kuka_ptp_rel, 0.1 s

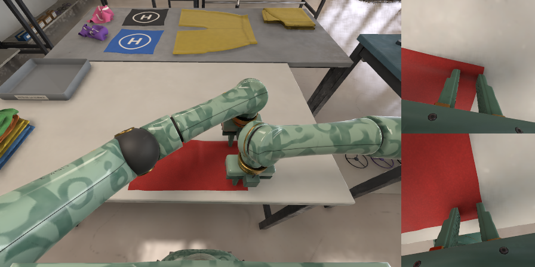R joints 77 37 -96 126 96 -103 123, 345 -119 20, 1 1 -100, 0 -100 -1, 27. L joints 66 -17 -66 56 85 -118 -77, 479 -120 20, 0 0 -100, 2 -100 0, 27. Torso joints 290. Base. Head 0 54. Camera 159 0 515, 59 0 -81, 0 -100 0

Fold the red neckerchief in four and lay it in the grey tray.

R: PTP_REL {A1 -0.13, A2 -0.02, A3 -0.03, A4 -0.10, A5 -0.18, A6 0.08, A7 -0.08}
L: PTP_REL {A1 -0.06, A2 -0.11, A3 -0.04, A4 -0.41, A5 -0.32, A6 0.43, A7 -0.42}
